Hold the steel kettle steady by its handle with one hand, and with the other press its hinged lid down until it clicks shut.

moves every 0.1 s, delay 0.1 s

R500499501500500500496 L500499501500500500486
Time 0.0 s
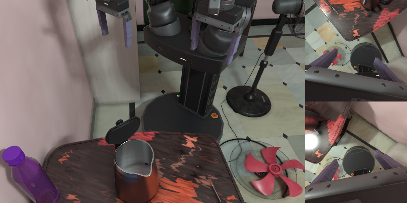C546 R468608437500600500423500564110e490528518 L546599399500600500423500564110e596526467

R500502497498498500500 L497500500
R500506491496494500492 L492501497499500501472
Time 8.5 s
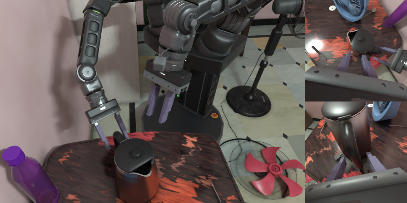C546 R469669366540571442418500443065e457582478 L504619353480594472423502564036e588546418

R483468527 L500499502500500500536
R483468527
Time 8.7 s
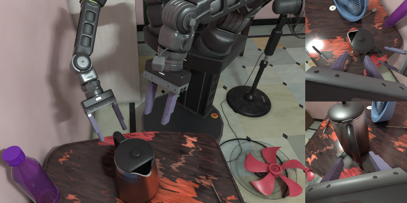C546 R466662372540571442418500443077e455575483 L503619353480594473423502564054e588546418

R486473522 L500499501
R490481516
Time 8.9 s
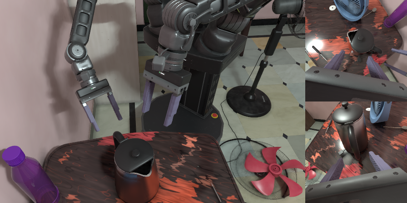C546 R462655377540571442417500444077e454568489 L503619353480594473423502564072e588546418

R495491508
R499497503
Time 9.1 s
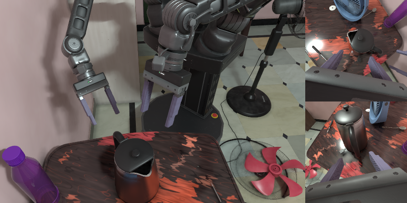C546 R460652380540571442418500443077e453565492 L503619353480594473423502564077e588546418

hold
hold
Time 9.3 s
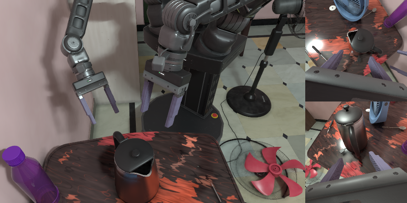C546 R460652380540571442418500443077e453565493 L503619353480594473423502564077e588546418

hold
hold
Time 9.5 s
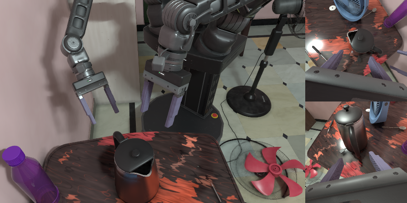C546 R460652380540571442418500443077e453565493 L503619353480594473423502564077e588546418

hold
hold
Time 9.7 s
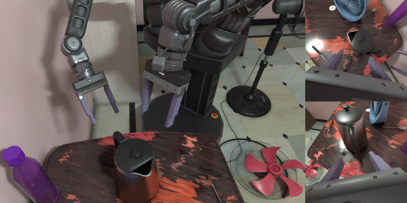C546 R460652380540571442418500443077e453565493 L503619353480594472423502564077e588546418

hold
hold
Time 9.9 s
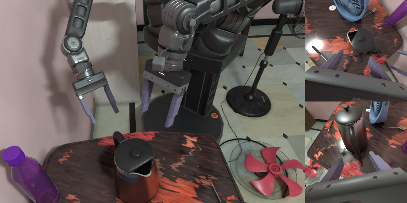C546 R460652380540571442418500443077e453565493 L503619353480594472423502564077e588546418

done
